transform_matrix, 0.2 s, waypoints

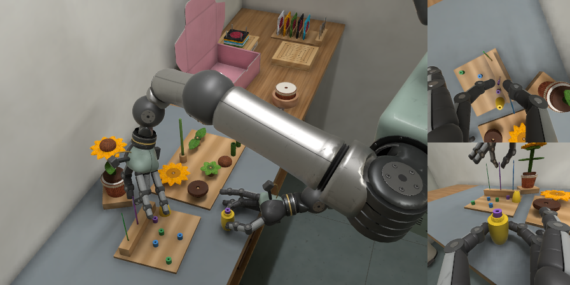R 469 83 36, 74 65 -17, 66 -75 0, 29, tips 0 -24 144, 23 78 145, 0 22 146, -23 78 145. L 662 233 137, 2 37 -93, 97 -24 -8, 13, tips 0 16 144, 23 -100 132, 0 -14 145, -23 -102 130. Base. Camera -27 843 1061, 45 -62 -64, -82 -57 -2
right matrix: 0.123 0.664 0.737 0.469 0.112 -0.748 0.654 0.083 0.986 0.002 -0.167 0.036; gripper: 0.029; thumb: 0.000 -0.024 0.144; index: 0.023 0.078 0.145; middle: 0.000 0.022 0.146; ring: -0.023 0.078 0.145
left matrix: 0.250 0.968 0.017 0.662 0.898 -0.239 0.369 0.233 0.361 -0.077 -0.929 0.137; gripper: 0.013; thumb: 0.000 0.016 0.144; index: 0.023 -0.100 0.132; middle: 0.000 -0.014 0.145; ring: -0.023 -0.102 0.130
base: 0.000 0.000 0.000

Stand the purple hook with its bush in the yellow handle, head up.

right matrix: 0.126 0.664 0.737 0.469 0.114 -0.747 0.654 0.083 0.986 0.001 -0.169 0.035; gripper: 0.014; thumb: 0.000 -0.012 0.141; middle: 0.000 0.003 0.139
left matrix: 0.249 0.968 0.018 0.663 0.899 -0.238 0.369 0.233 0.361 -0.076 -0.929 0.113; gripper: 0.008; thumb: 0.000 0.012 0.143; index: 0.023 -0.102 0.130; middle: 0.000 -0.009 0.144; ring: -0.023 -0.101 0.131
